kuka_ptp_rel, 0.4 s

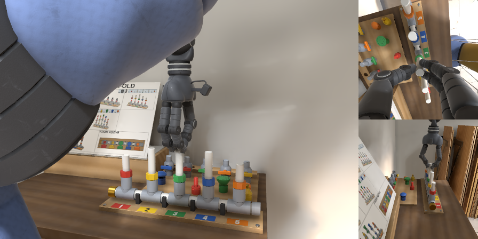R joints 134 31 -118 129 -65 26 7, 575 -108 1006, 0 0 -100, -100 4 0, 5, tips 0 -15 176, 15 11 177, -15 14 178. Torso joints 568. Camera -35 -471 1168, 85 51 -14, 51 -86 -1

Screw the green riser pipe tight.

PTP_REL {A1 -1.27, A2 0.76, A3 1.58, A4 0.08, A5 -1.61, A6 -0.34, A7 40.55}
GRIP(0.0)
